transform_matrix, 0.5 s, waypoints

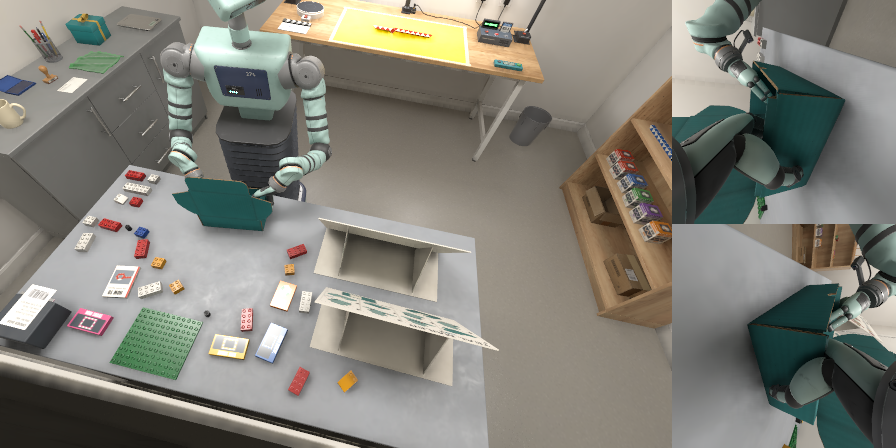R 504 -91 822, 67 -9 -74, 5 100 -7, 5, tips 11 28 104, 17 46 103, 3 46 104. L 511 110 838, 56 -4 -83, 1 100 -4, 32, tips 13 -20 104, 17 -66 105, 3 -63 105. Base. Camera 1166 348 1741, -57 3 -82, -5 100 7
right matrix: -0.743 0.055 0.667 0.504 -0.008 0.996 -0.090 -0.091 -0.669 -0.072 -0.739 0.822; gripper: 0.005; thumb: 0.011 0.028 0.104; index: 0.017 0.046 0.103; middle: 0.003 0.046 0.104
left matrix: -0.830 0.009 0.558 0.511 -0.013 0.999 -0.036 0.110 -0.557 -0.037 -0.829 0.838; gripper: 0.032; thumb: 0.013 -0.020 0.104; index: 0.017 -0.066 0.105; middle: 0.003 -0.063 0.105
base: 0.000 0.000 0.000

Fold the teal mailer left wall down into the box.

right matrix: -0.732 0.059 0.679 0.507 -0.003 0.996 -0.091 -0.092 -0.681 -0.069 -0.729 0.817; gripper: 0.001; thumb: 0.012 0.038 0.101; index: 0.017 0.041 0.102; middle: 0.004 0.043 0.102
left matrix: -0.747 0.004 0.665 0.512 0.008 1.000 0.003 0.115 -0.665 0.007 -0.747 0.831; gripper: 0.009; thumb: 0.013 -0.027 0.103; index: 0.017 -0.057 0.104; middle: 0.003 -0.056 0.104
